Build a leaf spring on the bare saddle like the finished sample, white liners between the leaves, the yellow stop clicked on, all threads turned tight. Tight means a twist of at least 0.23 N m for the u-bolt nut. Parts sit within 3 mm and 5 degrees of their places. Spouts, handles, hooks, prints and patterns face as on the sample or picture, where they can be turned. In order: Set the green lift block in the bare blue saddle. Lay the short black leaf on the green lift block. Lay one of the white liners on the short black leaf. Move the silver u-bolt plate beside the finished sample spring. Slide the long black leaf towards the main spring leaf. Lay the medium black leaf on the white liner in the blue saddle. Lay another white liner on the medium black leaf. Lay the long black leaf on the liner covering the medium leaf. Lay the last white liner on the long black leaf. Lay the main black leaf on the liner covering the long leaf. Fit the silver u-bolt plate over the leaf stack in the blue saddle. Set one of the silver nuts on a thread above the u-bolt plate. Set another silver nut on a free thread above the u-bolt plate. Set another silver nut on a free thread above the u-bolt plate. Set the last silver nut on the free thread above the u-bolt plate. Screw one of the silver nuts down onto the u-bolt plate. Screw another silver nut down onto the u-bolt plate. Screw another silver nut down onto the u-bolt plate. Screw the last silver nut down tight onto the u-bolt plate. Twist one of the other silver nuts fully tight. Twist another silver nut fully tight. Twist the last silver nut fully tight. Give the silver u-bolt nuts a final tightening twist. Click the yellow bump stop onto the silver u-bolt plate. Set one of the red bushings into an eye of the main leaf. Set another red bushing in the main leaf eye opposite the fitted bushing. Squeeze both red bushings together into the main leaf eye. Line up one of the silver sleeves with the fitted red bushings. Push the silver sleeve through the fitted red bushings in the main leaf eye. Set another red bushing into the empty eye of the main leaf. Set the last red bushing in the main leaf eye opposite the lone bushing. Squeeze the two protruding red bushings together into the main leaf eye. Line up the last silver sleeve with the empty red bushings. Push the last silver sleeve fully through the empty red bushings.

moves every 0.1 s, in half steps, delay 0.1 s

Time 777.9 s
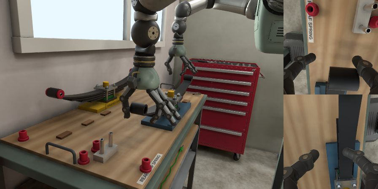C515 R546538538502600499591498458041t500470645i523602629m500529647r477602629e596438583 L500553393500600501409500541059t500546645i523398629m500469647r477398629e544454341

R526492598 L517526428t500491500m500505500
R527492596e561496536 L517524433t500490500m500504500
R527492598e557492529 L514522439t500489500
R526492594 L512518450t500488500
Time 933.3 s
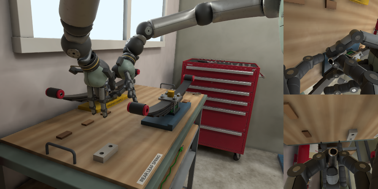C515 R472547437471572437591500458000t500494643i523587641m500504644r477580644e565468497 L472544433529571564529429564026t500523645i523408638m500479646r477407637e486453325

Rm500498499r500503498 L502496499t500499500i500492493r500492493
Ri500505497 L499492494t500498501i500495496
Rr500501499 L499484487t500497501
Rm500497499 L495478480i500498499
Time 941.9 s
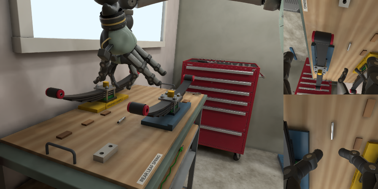C515 R480544452501600501404501529027t500477645i523603629m500521646r477602629e546448473 L488524398518591538407504536126t500576645i523398630m500426647r477397629e492439299

R504584503499508503500
R503574501
R504552500
R504530498
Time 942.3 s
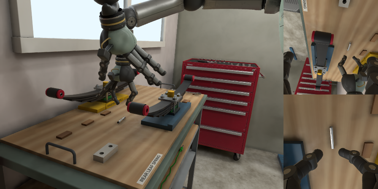C515 R480562452500600500406500534027t500477645i523603629m500521646r477602629e545459472 L487524398518591538407504536126t500576645i523398630m500426647r477397629e492439299

R503512501
R504502500
hold
hold
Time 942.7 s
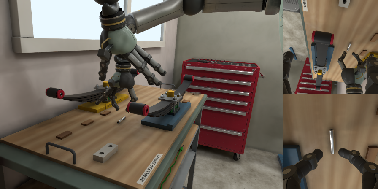C515 R480565452500600500406500534027t500477645i523603629m500521646r477602629e545460472 L487524398518591538407504536126t500576645i523398630m500426647r477397629e492438299

hold
R503498501t500493503m500508503
Rt500476505m500524505
Rt500462503m500541502
Rt500457498m500543497
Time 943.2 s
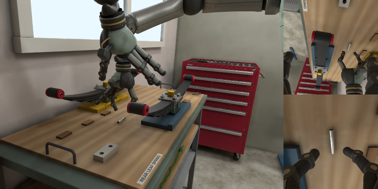C515 R480565452500600500406500534067t500459650i523603629m500543651r477602629e545460472 L487524398518591538407504536126t500576645i523398630m500426647r477397629e492439299

Rm500531495
Rt500480495
Rt500489496
Rt500494498
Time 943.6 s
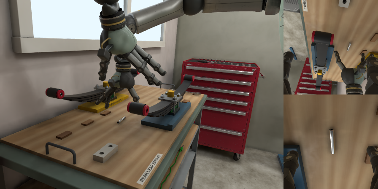C515 R480565452500600500406500534126t500428646i523603629m500573647r477602629e545460472 L487524398518591538407504536126t500576645i523398630m500426647r477397629e492439299

hold
R503500501t500503500m500498500
R503510501t500509500m500495500
R504520500t500512500m500492500
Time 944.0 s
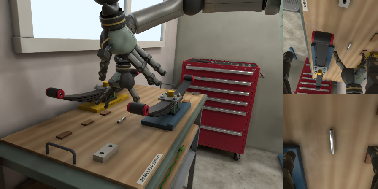C515 R480566452500600500406500534124t500429645i523603629m500571647r477602629e545461471 L487524398518591538407504536126t500576645i523398630m500426647r477397629e492439299

R503520501t500510500m500490500
R503516501t500508500m500490500
R504510500t500506500m500489500
Rt500506500m500489500
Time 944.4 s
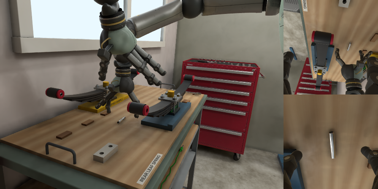C515 R480570452500600500406500534101t500440646i523603629m500559647r477602629e544464471 L487524398518591538407504536126t500576645i523398630m500426647r477397629e492439299

Rt500505499m500489499
Rt500506499m500489500
Rt500507499m500489495
R503498501t500507500m500489491
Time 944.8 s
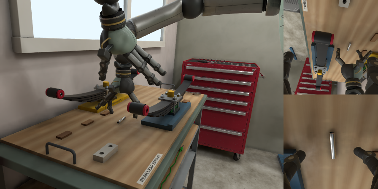C515 R480570452500600500406500534080t500447645i523603629m500545646r477602629e544464471 L487524398518591538407504536126t500576645i523398630m500426647r477397629e492439299

Rt500508499m500489487
Rt500509496m500490488
Rt500509493m500490492
Rt500509491m500490497
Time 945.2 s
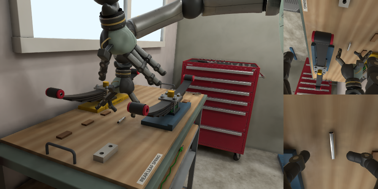C515 R480570452500600500406500534056t500456642i523603629m500531631r477602629e544464471 L487524398518591538407504536126t500576645i523398630m500426647r477397629e492439299

Rt500509488
Rt500509490m500495500
Rt500509493m500495500
Rt500508497
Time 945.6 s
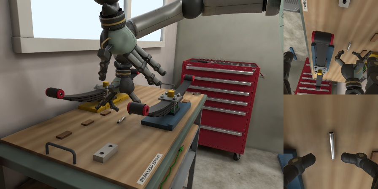C515 R480570452500600500406500534037t500468629i523603629m500523631r477602629e544464471 L487524398518591538407504536126t500576645i523398630m500426647r477397629e492439299

Rt500507500
Rt500506501
Rt500502500
R501508502t500502499i500498501m500496498r500498502
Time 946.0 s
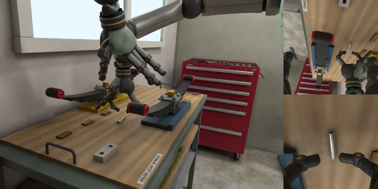C515 R480570452500600500406500534028t500475629i523603629m500520631r477602629e544464471 L487524398518591538407504536126t500576645i523398630m500426647r477397629e492439299

R499522503t500502500i500499500m500499500r500501500
R497532504t500501500m500499500
R499534503t500503499i500498502m500497499r500498501
R501530502t500501500i500502499m500501500r500500499
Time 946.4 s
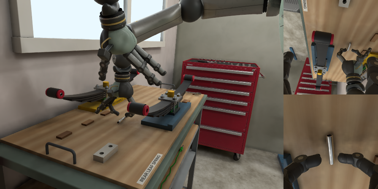C515 R479576453500600500406500534024t500476629i523601630m500518630r477601630e543469468 L487524398518591538407504536126t500576645i523398630m500426647r477397629e492439299

R504524500t500502500r500502498
R504516500r500502498
R504516500r500502498
Rr500501499
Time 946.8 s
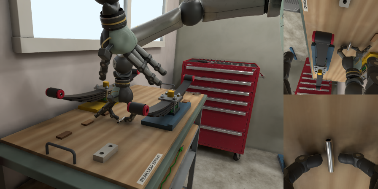C515 R479579453498600501406498534024t500478629i523603629m500519630r477602629e544471467 L488524398518591538407503536126t500576645i523398630m500426647r477397629e492438299

Rt500504500m500497500
Rt500505500m500496500
Rm500496500
Rt500504500m500496500
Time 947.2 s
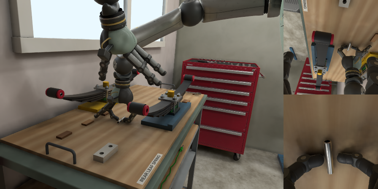C515 R479580453498600501406497534017t500482629i523603629m500516630r477604628e544471467 L488524398518591538407504536126t500576645i523398630m500426647r477397629e492439300

Rm500496500
Rt500503500m500496500
Rt500503500m500496500
Rt500504500m500496500
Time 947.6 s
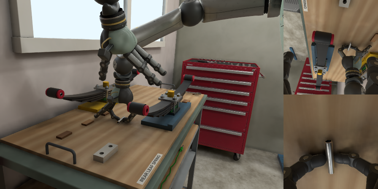C515 R479580453498600501406497534009t500485629i523603629m500512630r477604628e544471467 L488524398518591538407504536126t500576645i523398630m500426647r477397629e492439300

Rt500501500m500498500
Rt500500499i500499501m500498499r500498502
Rt500501498i500495504m500496497r500495505
Ri500493506r500492507
Rt500503499i500494505m500495498
Ri500494505
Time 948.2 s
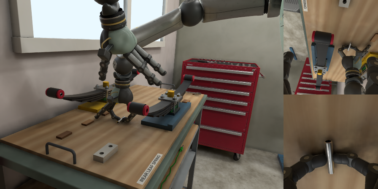C515 R479580453497600501406497534007t500485628i523598633m500510629r477604628e544471467 L488524398518591538407504536126t500576645i523398630m500426647r477397629e492439300

Ri500494505m500496499
Rt500503499
hold
Rm500495498
R509502500
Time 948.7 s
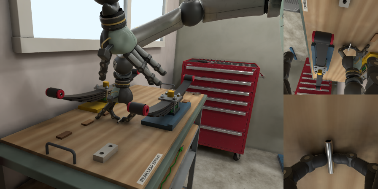C515 R478580453497600501406497534007t500486628i523595635m500510630r477603629e544471468 L488524398518591538407504536126t500576645i523398630m500426647r477397629e492439300

R509498500
R509494500
R508486498
R508478498
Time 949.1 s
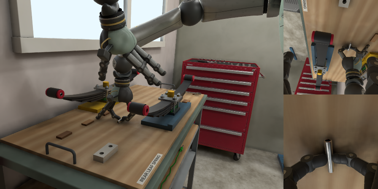C515 R479578453499600501406499534006t500486628i523593638m500509630r477600632e544470468 L487524398518591538407504536126t500576645i523398630m500426647r477397629e492439299

R506468499t500504499r500494505
R504460503r500494505
R504466503499500498500e496474495
R504476500e495482494
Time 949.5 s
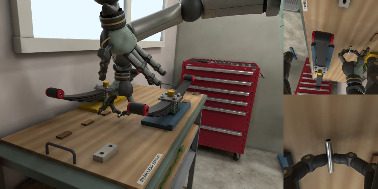C515 R479571453500600500406500534005t500486629i523592638m500510631r477593637e544465469 L488524398518591538407504536126t500576645i523398630m500426647r477397629e492438299

R502486499
hold
R503496501
hold
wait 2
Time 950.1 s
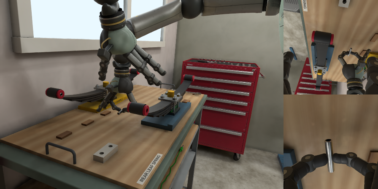C515 R479570453500600500406500534005t500487629i523592638m500510631r477592638e544464469 L487524398518591538407504536126t500576645i523398630m500426647r477397629e492439299

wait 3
R503474501502494499500 L489502492495500503500
R500452500504484498500 L473508480489500505500
R496458497505464496500 L455512470486502507500e498482523
R493480494507444492500 L442516461482504508500
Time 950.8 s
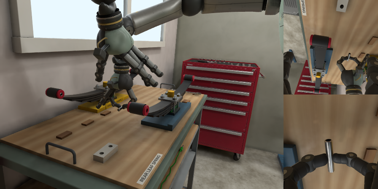C515 R479563453501600502403501525005t500487629i523592638m500510631r477592638e543459467 L483526395516593534407503536126t500576645i523398630m500426647r477397629e492436302

R489488492511436490500 L429520452477504513500
R488488488511436490500 L424522450475504514500
R490488487511436490500 L424522450475506514500
R491488486511436490500e484510441 L426520451475506514500
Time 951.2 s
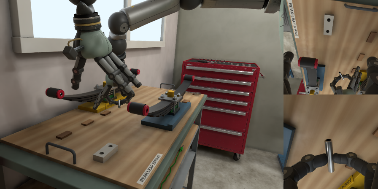C515 R476561451506599511403508478005t500487629i523592638m500510631r477592638e538456455 L466531384509598517408502539126t500576645i523398630m500426647r477397629e491434309

R492490484511434490500e488514446 L435518455477504513500e491508542
R496492482510434489500e491512451 L445516464483502510500e490514536
R495490480511436490500e492506460 L464512475488502508500e493510528
R496490478511436490500e495502465 L480504485492502506500e495506522
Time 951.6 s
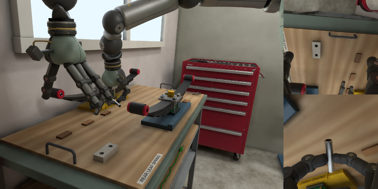C515 R473559447505598522426518435005t500487629i523592638m500510631r477592638e536457446 L452535375502600503409500541126t500576645i523398630m500426647r477397629e489435315

R500492476511436490500t500502499m500494497e493500470 L495500494495500503500
R502492477509436491500e499498483 L502498499
R504494476508436489500e497496488
R504496476510434489500e498496490
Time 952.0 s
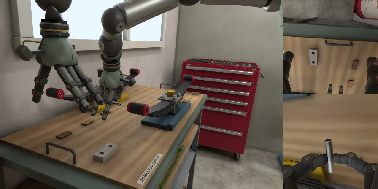C515 R472558442499595530467528410005t500486629i523592638m500510631r477592638e536455442 L450535373500600500409501542126t500576645i523398630m500426647r477397629e489435317

R506496475511436490500e499494498
R508492474509436491500e501486502
R508492474508436494500e502484510
R506492475508436498500e505488524
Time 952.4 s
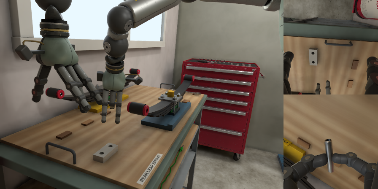C515 R473557436489593535516536408005t500486629i523592638m500510631r477592638e536452444 L450536373500600500409500542126t500576645i523398630m500426647r477397629e489435317

R505492473506434504500e507490539
R501492473503436507500e512496554
R499490474501436511500e514492558
R499490474500436513500e517482556
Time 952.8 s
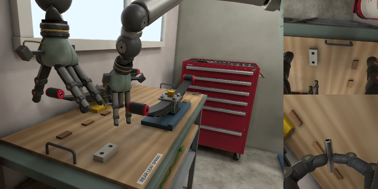C515 R472555430470591528557541429005t500486629i523592638m500510631r477592638e539449454 L450536373500600500409500542126t500576645i523398630m500426647r477397629e489435317

R499490474500436513500e520478552
R501490478500436513500e522478552
R501490479498434514500e525486559
R502492481498434514500e531506572
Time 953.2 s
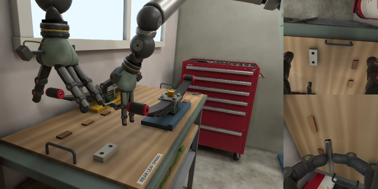C515 R471553424451587508579549464005t500486629i523592638m500510631r477592638e544444466 L450536373500600500409500542126t500576645i523398630m500426647r477397629e489435317

R502494486500436513500e536526578
R500494487500434513500e540532576
R499492489498434514500e538536566
R499492489498434514500e533530553
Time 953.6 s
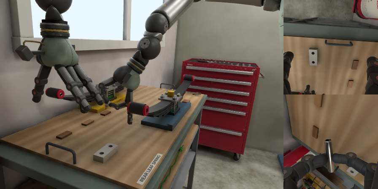C515 R470552419444581482582557504005t500486629i523592638m500509631r477592638e552450482 L450536374500600500409500542126t500576645i523398630m500426647r477397629e489435316

R500494491500434513500e528536542
R498494492500434513500
R496496495498434514500
R493494499499434516500e496514497
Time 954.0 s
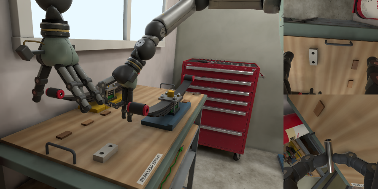C515 R470550417452575455564565541005t500486629i523592638m500509631r477592638e556454488 L450536374500600500409500542126t500576645i523398630m500426647r477397629e489435316

R495496498500440513500e491524491
R495496498501450511500
R497496499499466507500
R499494498500478504500
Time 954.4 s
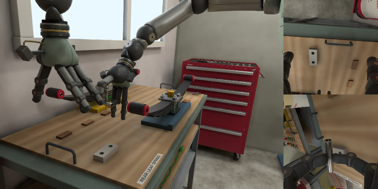C515 R468550416468572438536570562005t500486629i523592638m500509631r477592638e554457485 L450536374500600500409500542126t500576645i523398630m500426647r477397629e489435316

R502498499501490502500
R503498501
hold
hold
B499500500
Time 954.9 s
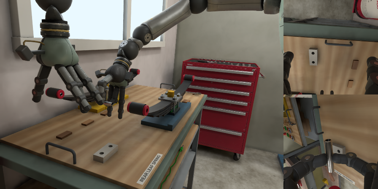C515 R468550416471571436531570564005t500486629i523592638m500509631r477592638e553457484 L450536374500600500409500542126t500576645i523398630m500426647r477397629e489435316

B491499500
B478499500
B469499500
B472499500
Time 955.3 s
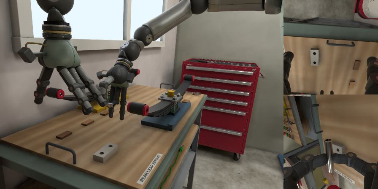C515 R473551414472571436531570564005t500486629i523592638m500509631r477592638e560457482 L454537372501600499409501542126t500576645i523398630m500426647r477397629e497435313

B485499500
hold
hold
hold
